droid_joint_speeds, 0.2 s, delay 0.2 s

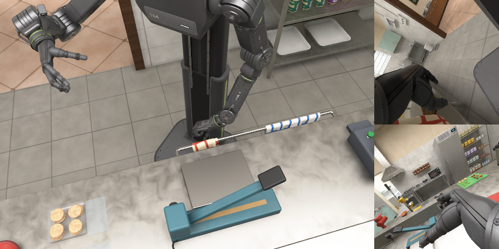R joints 37 39 -18 119 86 -62 61, 476 -70 1342, -23 91 -35, 97 24 -3, 81, tips 13 -10 103, 18 89 104, 3 90 105, -11 90 102, -24 88 86. L joints -28 9 -16 60 -68 29 13, 139 105 687, 34 -5 -94, -25 96 -15, 26, tips 13 -13 105, 13 -67 106, 6 -37 62, -8 -33 54, -18 -33 49. Torso joints 930. Camera 813 499 1918, -47 -32 -82, -50 86 -5

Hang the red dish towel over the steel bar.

[0.00, 0.00, 0.00, 0.00, 0.00, 0.00, 0.00, 0.00, 0.000, 0.000, 0.000, 0.000, 0.000, 0.000, 0.000, 0.000, 0.000, 0.000, 0.000, 0.000, 0.000, 0.000, 0.000, 0.00, 0.00, 0.00, 0.00, 0.00, 0.00, 0.00, 0.64, 0.000, 0.000, 0.000, 0.000, 0.005, 0.002, 0.000, 0.000, 0.000, 0.000, 0.000, 0.000, 0.000, 0.000, 0.000, 0.000]
